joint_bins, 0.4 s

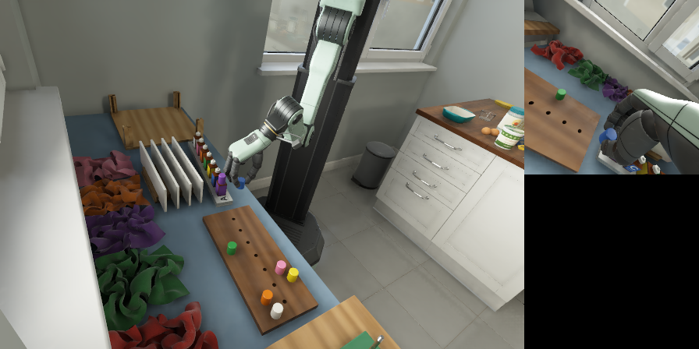R joints 2 7 124 -24 -99 30, 560 -89 138, 3 -2 -100, 73 -68 3, 17, tips 20 36 148, 30 73 150, 7 72 149, -14 50 71. Torso joints 630. Base. Camera 1262 152 709, -79 -20 -58, -36 92 17

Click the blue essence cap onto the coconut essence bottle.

178 118 150 154 129 89 4 128 128 129 128 127 128 128 128 128 128 129 125 128 128 128 128
